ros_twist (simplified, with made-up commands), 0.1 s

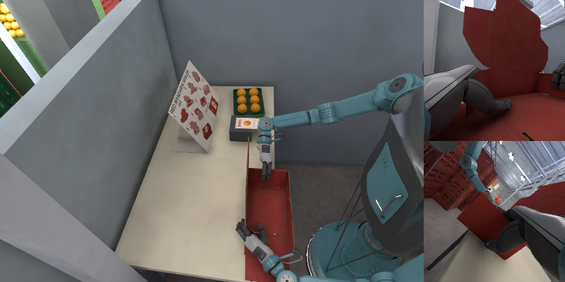R 501 -126 26, 5 48 -88, -3 88 48, 36, tips 15 32 124, 21 83 125, 4 82 126. L 550 102 17, 23 -86 -45, -84 6 -54, 49, tips 31 -19 123, 21 -84 126, 4 -82 125. Base. Camera 543 503 952, 18 -65 -74, -98 -15 -10

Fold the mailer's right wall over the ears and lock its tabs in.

right_twist: {linear: {x: 0.003, y: 0.002, z: -0.004}, angular: {x: -0.59, y: -0.03, z: 0.00}}
right_gripper: {position: 0.033}
right_thumb: {thumb_x: 0.000, thumb_y: 0.000, thumb_z: 0.000}
right_index: {index_x: 0.000, index_y: 0.000, index_z: 0.000}
right_middle: {middle_x: 0.000, middle_y: 0.000, middle_z: 0.000}
left_twist: {linear: {x: 0.000, y: 0.000, z: 0.000}, angular: {x: 0.00, y: 0.00, z: 0.00}}
left_gripper: {position: 0.056}
left_thumb: {thumb_x: 0.000, thumb_y: 0.000, thumb_z: 0.000}
left_index: {index_x: 0.000, index_y: 0.000, index_z: 0.000}
left_middle: {middle_x: 0.000, middle_y: 0.000, middle_z: 0.000}
cmd_vel: {linear: {x: 0.000, y: 0.000}, angular: {z: 0.00}}
